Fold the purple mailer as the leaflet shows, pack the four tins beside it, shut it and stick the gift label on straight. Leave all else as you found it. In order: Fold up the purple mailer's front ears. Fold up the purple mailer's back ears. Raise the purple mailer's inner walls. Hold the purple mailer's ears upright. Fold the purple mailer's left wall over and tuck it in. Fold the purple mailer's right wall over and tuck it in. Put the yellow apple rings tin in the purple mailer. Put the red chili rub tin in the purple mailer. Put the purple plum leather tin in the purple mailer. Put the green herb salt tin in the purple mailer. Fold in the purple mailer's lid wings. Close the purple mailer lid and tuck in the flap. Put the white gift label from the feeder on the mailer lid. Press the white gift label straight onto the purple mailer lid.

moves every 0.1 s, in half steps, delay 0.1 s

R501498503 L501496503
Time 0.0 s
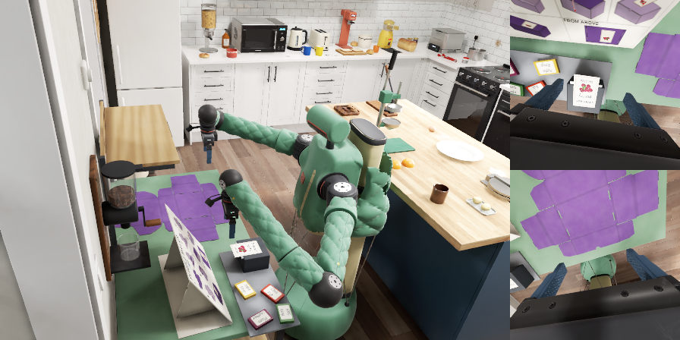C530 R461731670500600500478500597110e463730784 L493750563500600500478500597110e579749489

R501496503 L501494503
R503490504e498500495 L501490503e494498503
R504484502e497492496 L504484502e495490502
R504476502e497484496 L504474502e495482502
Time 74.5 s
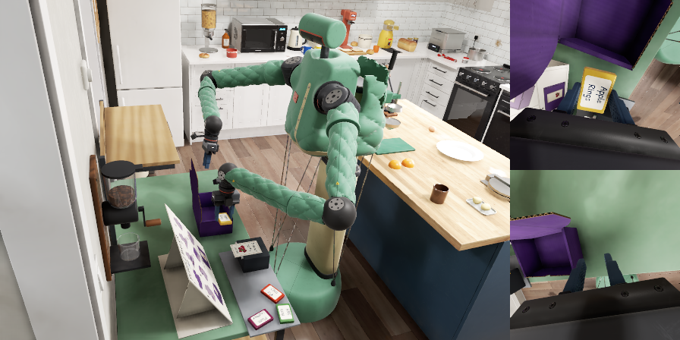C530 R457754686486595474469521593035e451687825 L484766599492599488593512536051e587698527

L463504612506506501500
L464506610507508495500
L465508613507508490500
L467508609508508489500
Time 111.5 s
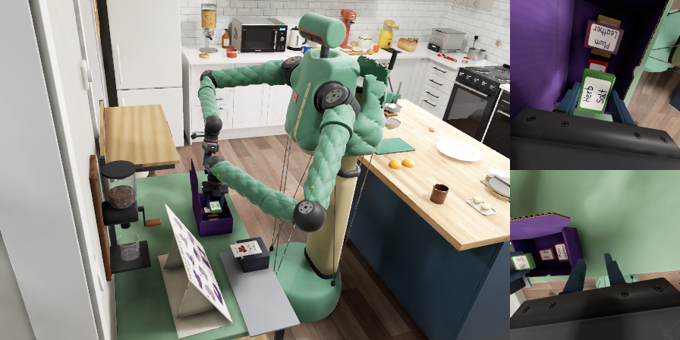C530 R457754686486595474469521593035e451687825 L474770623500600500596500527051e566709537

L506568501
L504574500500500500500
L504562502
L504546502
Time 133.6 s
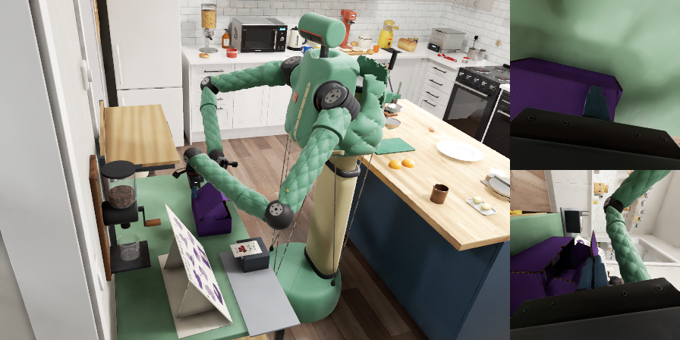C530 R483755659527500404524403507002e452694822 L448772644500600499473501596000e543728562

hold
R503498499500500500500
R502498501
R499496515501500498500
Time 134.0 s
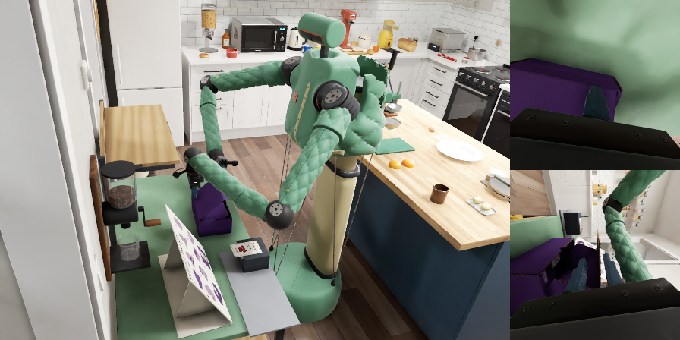C530 R483754659527500404522403506030e451693821 L448772644500600499473501596000e543728562

R496496529503500495500
R493494539501500494500
R494494537501500494500
R498496521
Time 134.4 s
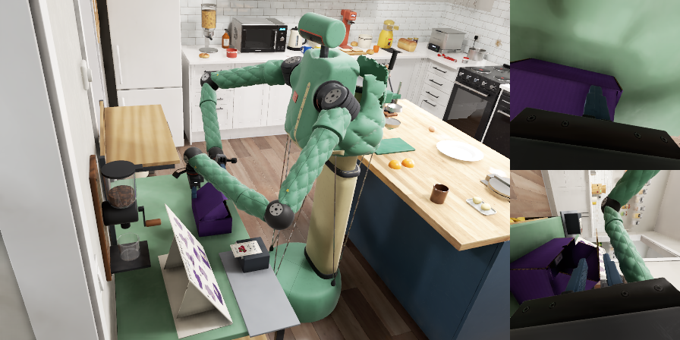C530 R481754665527500404518402505030e452689825 L448772644500600499473501596000e543728562

R501496507501500498500
hold
hold
R502492496503500495492
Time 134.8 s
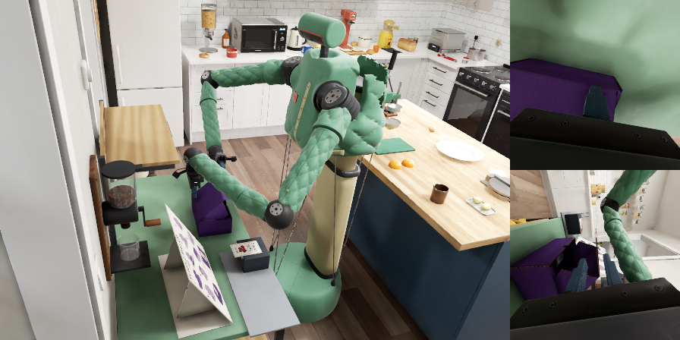C530 R481754667527500404517402505030e452687827 L448772644500600499473501596000e543728562

R502482496504500488470 L500500500
R504470493506500476500 L500502500502500501500
R506466485508500472500 L500502500
R513476459505500482500e484504466 L500502500
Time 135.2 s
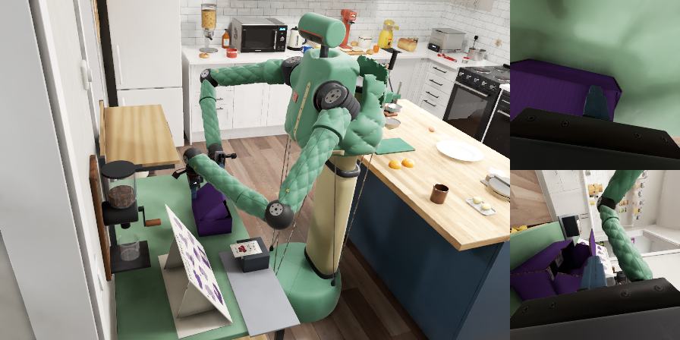C530 R481750667527500404505400501000e451685826 L447773644500600500473500596000e543729562

R518496440501500498500e489538453 L500502500
R516510452496500516500e496544461 L503504499
R509512480491500529500
R503516499489502537500
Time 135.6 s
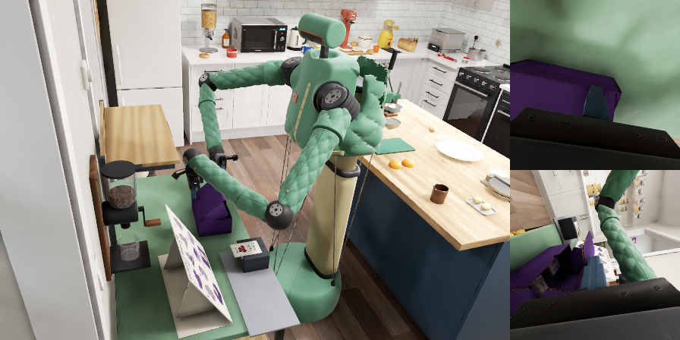C530 R483750657527500404508400502000e450689820 L447773644500600500473500596000e543729562

R501516503489500537500 L504504500
R501516503490500540500
R502516501491500538500
R503516499489500537500 L503506499
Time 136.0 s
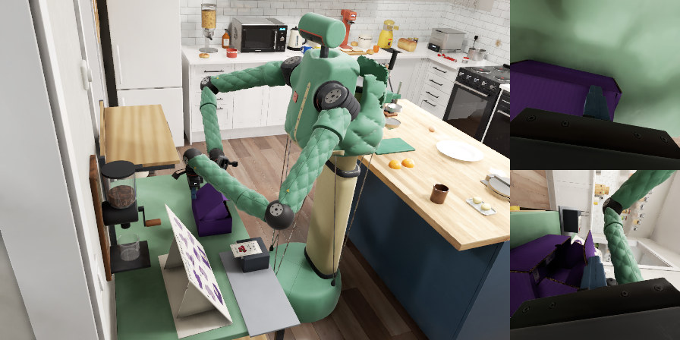C530 R483753658527500404534406509000e452694821 L447773644500600500473500596000e543729562

R498514499489500537500
R496514498489500537500
R495512497491502538500
R495512497490502536500
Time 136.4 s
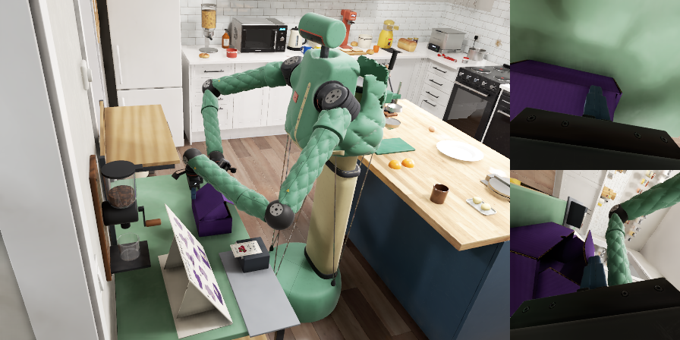C530 R483756658527500404557420516000e454699822 L447773644500600500473500596000e543729562

R495512497490500536500
R495512497491500538500
R495512497491500538500e497504489
R493512496489500537500e496504486
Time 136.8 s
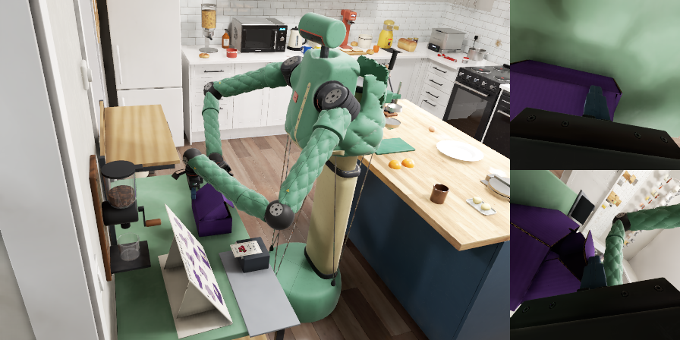C530 R482759657527500404576439521000e456703823 L447773644500600500473500596000e543729562

R490510497489500537500e492500485
R488510496489502537500e491498486
R488512496490502536500 L504504500
R490516497494500528500
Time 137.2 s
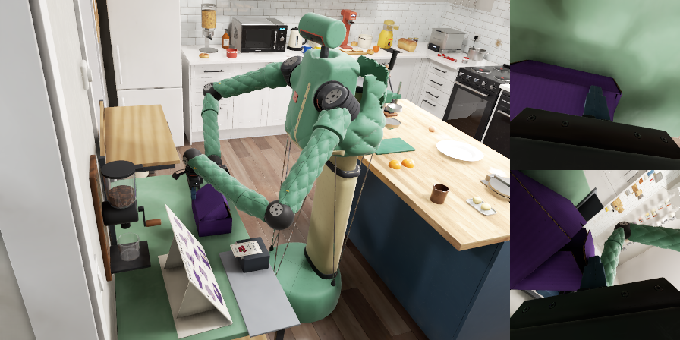C530 R480762657527500404589463525000e456704821 L447774644500600500473500596000e543729562

R495522497497500519500e492504480 L506506501
R498528499499500511500e488500476
R504530500e493506478 L507506499
R511528501e500512484 L507506499
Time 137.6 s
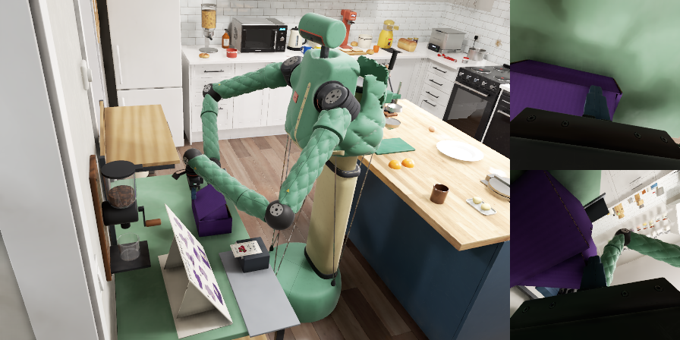C530 R479767657528500404593475527000e455705819 L447774644500600500473500596000e543729562

R514522503501502498500e501512489 L506506501
R514510503503502495500e501508494
R514498508503500490500e498498499
R511488522505500487500e497484510
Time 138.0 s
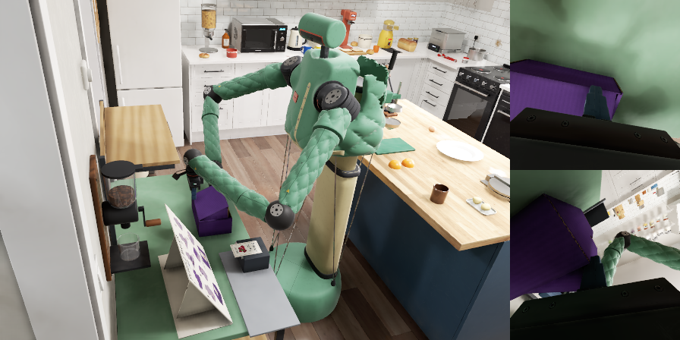C530 R481770657527500404593473526000e456707818 L447774644500600500473500596000e543729562

R505484541505500482500
R498484560506500480500
R492488566505500482500
R491492556504500488500
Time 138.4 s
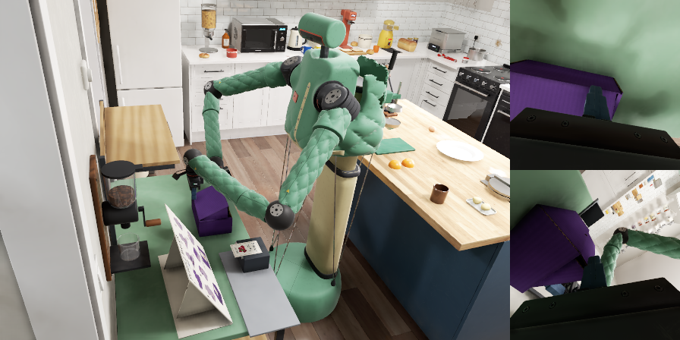C530 R481768667527500404589461525000e457702824 L447774644500600500473500596000e543729562

R496494537502500492500
hold
R503498504
hold
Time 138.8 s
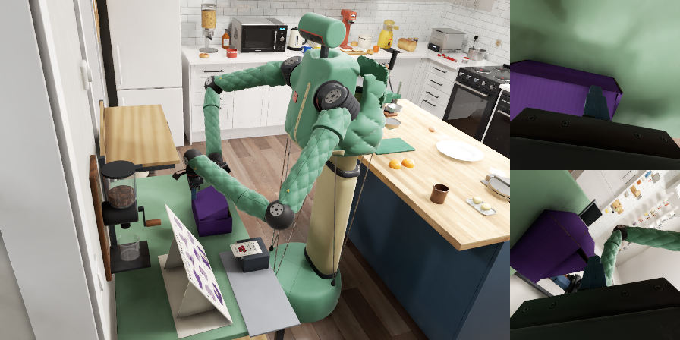C530 R480767673527500404587456524000e457696830 L447774644500600500473500596000e543729562

hold
R496494500500504500500 L507486499500498500500
R489492503501510503500 L514468499501498503500
R477486513504516502500 L542454497503500515500
R466482525504522500500 L574450494506502528500
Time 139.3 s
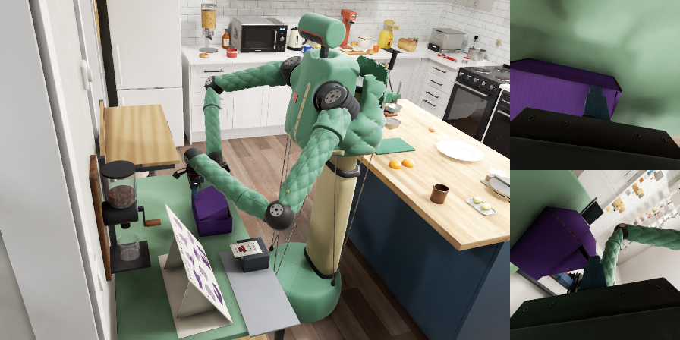C530 R478767674524501403588457521000e459697832 L448771644499600500473500596000e544729562

R452478543510528503500 L593450491508502536500
R444478559514532508500 L593454491509502534500
R439474572519530510500 L575482495507502526500
R444476575522526514500 L550512499504500514500e551498480
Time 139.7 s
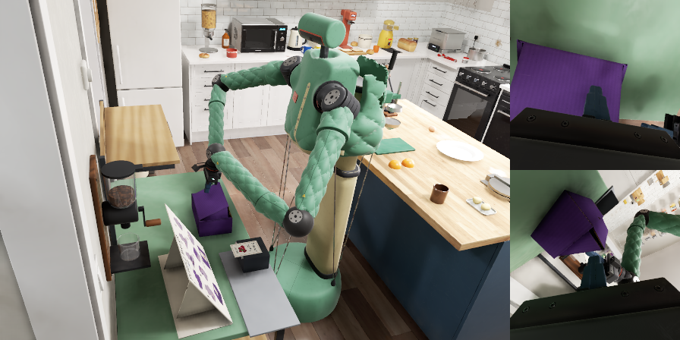C530 R469763682506508400591458502000e469697847 L465762643477597505475489596000e563728550

R455478567525516520500 L528534503
R470484557528508524500 L516536504
R481482540526500527500 L512534502500500500500
R492486528526496527500 L509528500
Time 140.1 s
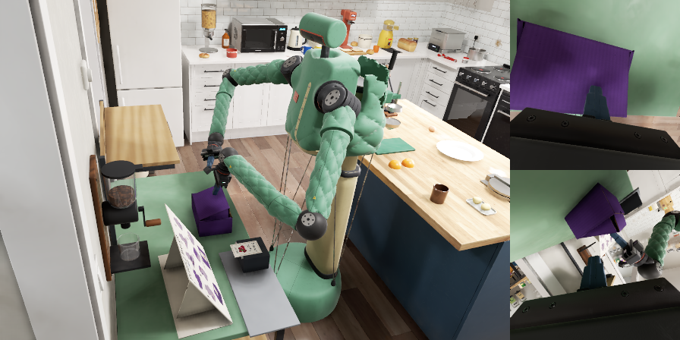C530 R459759696491524403595472484000e482693862 L472766643472596507476486596000e572728547

R496486516523492528500 L507524499
R501488512523490528500 L507520499
R499488506523488528500 L505520498
R500492500523486528500 L504518500
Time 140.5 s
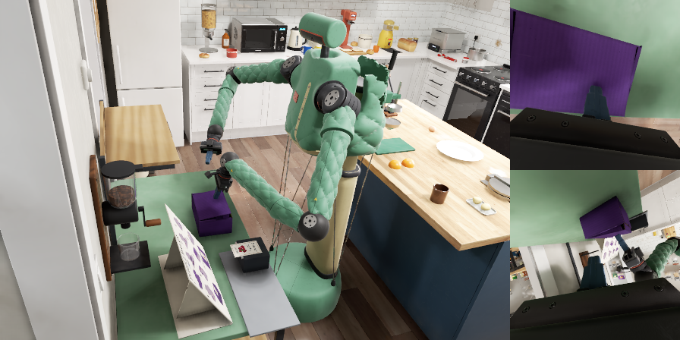C530 R457757701489539408599494486000e486691867 L473771644471596507476486596000e574730548

R499492497522486527500 L503518499
R498492495522486527500 L503516499
R498494495523484526500e466478479
R498494492523484528500 L503502499
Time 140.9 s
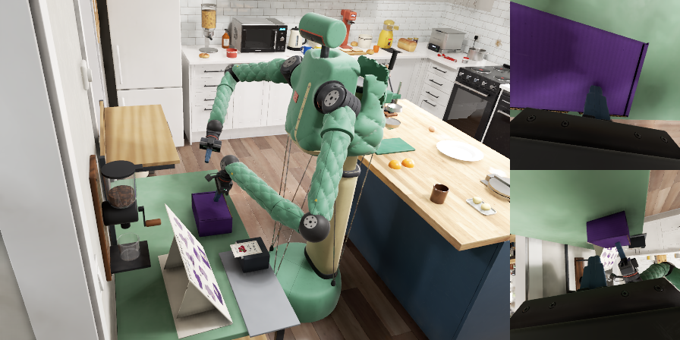C530 R456756701489551415599516497000e483688866 L473775644471596506476486596000e575731548

R495494493523484528500e462478473
R495496493523484526500e463480471
R491494491523482526500
R492496489525482525500
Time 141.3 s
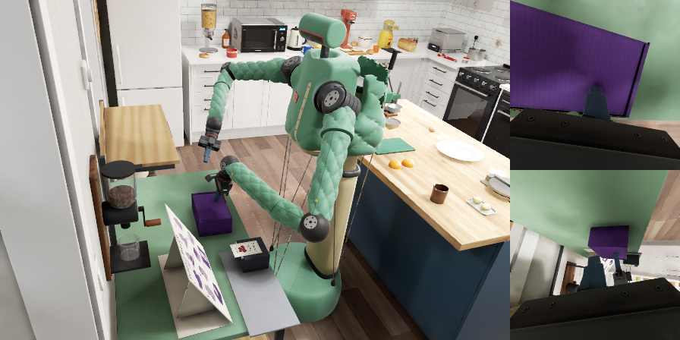C530 R455755700488562422593534512000e477683862 L473776644471596506476486596000e575731548

R491494491525482525500
R489494492526482523500
R490496493527482521500
R488494493528482519500e454472455
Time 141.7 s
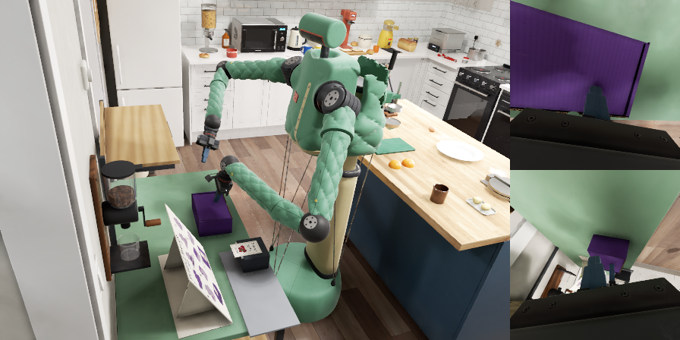C530 R452755698485572432584546530000e470680856 L473776644471596506476486596000e575731548

R489494494529480518500e455470458
R488494496530480516500e455470456
R491496500532480512500
R491496504533482511500
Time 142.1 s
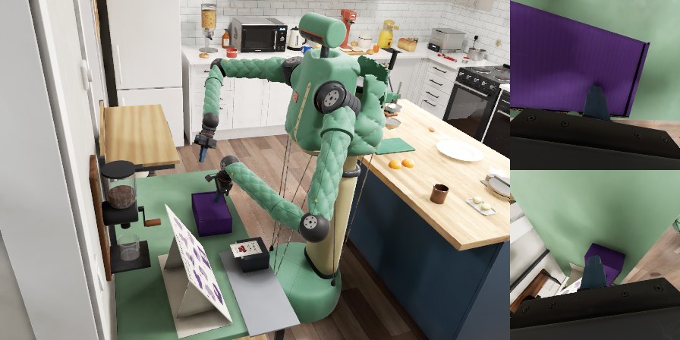C530 R450754697484582446572548551000e462675848 L473776644471596507476486596000e575731548

R494494508533482506500
R496494512533482502500
R500492513535484498500
R504492518537484495500
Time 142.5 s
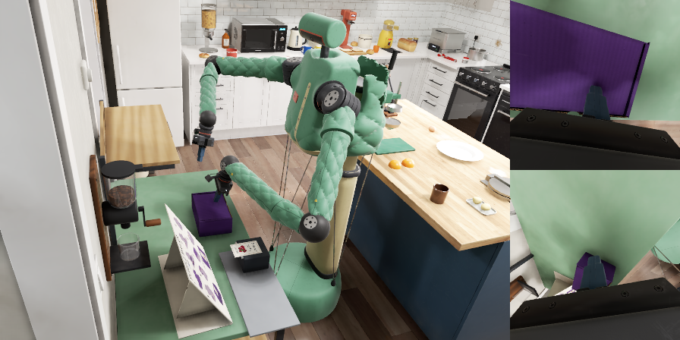C530 R448754699486592463562537569000e455669840 L473776644471596507476486596000e575731548

R507488522536484492500
R507484524532484490500e472464455
R508482523529486488500
R509484521524488488500
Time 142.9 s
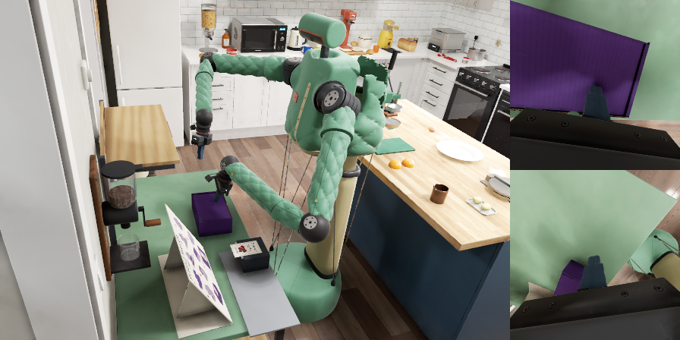C530 R448752703493599485554516583000e450662832 L473776644471596507476486596000e575731548

R509488514518492491500
R506488510512494495500
hold
hold
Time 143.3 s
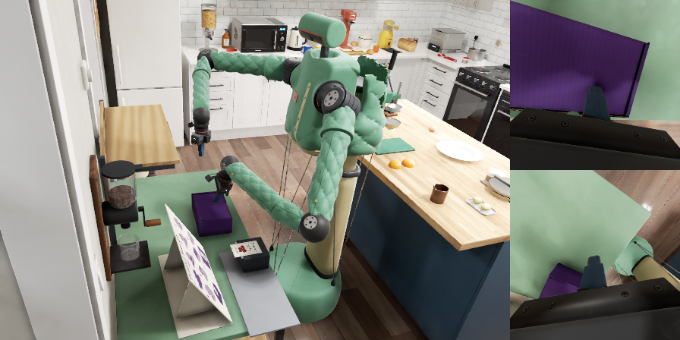C530 R449749706500600499549501587000e447658828 L473776644471596507476486596000e575731548

R504498502502500501500
hold
R503498499
L503498499
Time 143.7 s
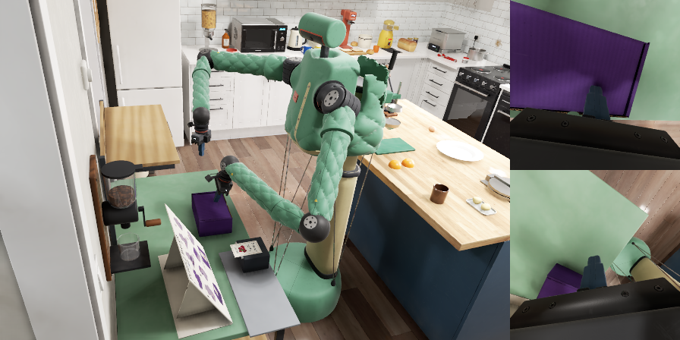C530 R449749707500600500548500588000e447657827 L473776644471596507476486596000e575731548

L503482499
L504464493502500501510
L504452466512502499506
L507452436523504499506
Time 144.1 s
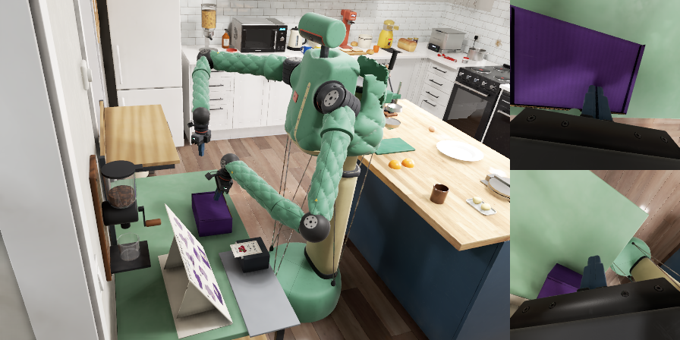C530 R449749707500600500548500588000e447657827 L473771643471595508476485596010e575730548

L508460412534504500500
L510470404538506502508
L511476399538506500500
L508478400538506500505
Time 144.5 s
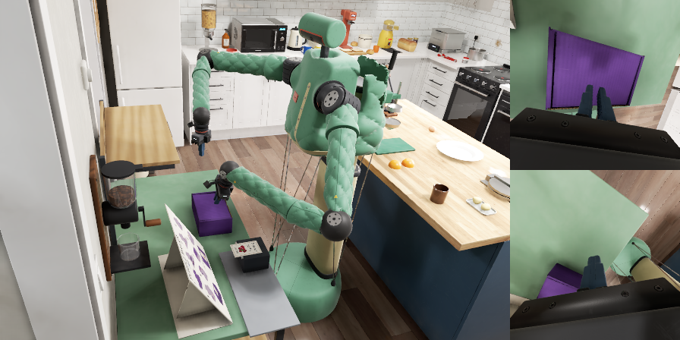C530 R450749707500600500548500588000e447657827 L475764625472591531480463591010e591718536

L507482397539506503500
L507488397538506505504
L510492396538506505500
L514496401538508505503
